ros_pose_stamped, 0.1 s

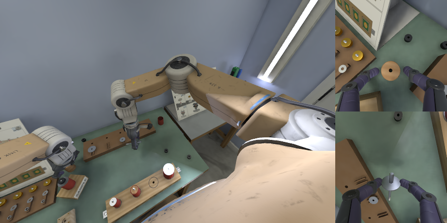R 430 -111 95, 2 2 -100, -83 56 -1, 34, tips 0 -26 146, 0 25 147. L 548 212 41, 39 32 -87, 64 -77 0, 50, tips 0 33 146, 0 -33 146. Base. Camera 86 -49 611, 58 -44 -69, -60 -80 0
right_pose: {position: {x: 0.4305, y: -0.1105, z: 0.0953}, orientation: {x: -0.470, y: 0.882, z: 0.002, w: 0.015}}
right_gripper: {position: 0.0339}
right_thumb: {thumb_x: 0.0000, thumb_y: -0.0258, thumb_z: 0.1460}
right_index: {index_x: 0.0000, index_y: 0.0247, index_z: 0.1466}
left_pose: {position: {x: 0.5482, y: 0.2121, z: 0.0409}, orientation: {x: -0.908, y: -0.328, z: -0.245, w: 0.086}}
left_gripper: {position: 0.0496}
left_thumb: {thumb_x: 0.0000, thumb_y: 0.0335, thumb_z: 0.1459}
left_index: {index_x: 0.0000, index_y: -0.0327, index_z: 0.1464}
base: {forward: 0.0000, left: 0.0000, turn_left: 0.000}

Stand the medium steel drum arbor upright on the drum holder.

right_pose: {position: {x: 0.4265, y: -0.1009, z: 0.1210}, orientation: {x: -0.484, y: 0.872, z: 0.031, w: 0.064}}
right_gripper: {position: 0.0195}
right_thumb: {thumb_x: 0.0000, thumb_y: -0.0164, thumb_z: 0.1433}
right_index: {index_x: 0.0000, index_y: 0.0108, index_z: 0.1427}
left_gripper: {position: 0.0500}
left_thumb: {thumb_x: 0.0000, thumb_y: 0.0331, thumb_z: 0.1460}
left_index: {index_x: 0.0000, index_y: -0.0326, index_z: 0.1464}
base: {forward: 0.0002, left: 0.0000, turn_left: 0.000}
